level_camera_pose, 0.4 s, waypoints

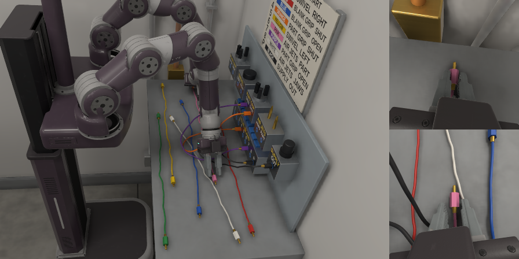R 149 870 785, 15 81 -57, -96 -2 -28, 25. L 74 870 1325, -4 74 67, 100 0 6, 15. Base. Camera 888, 6 65 76, 100 -9 0
R537717446515581443404498472025 L519717581496574567600500506015 B500500500

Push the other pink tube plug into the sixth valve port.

R538718443516581444404499472026 L519717581496574568600500507000
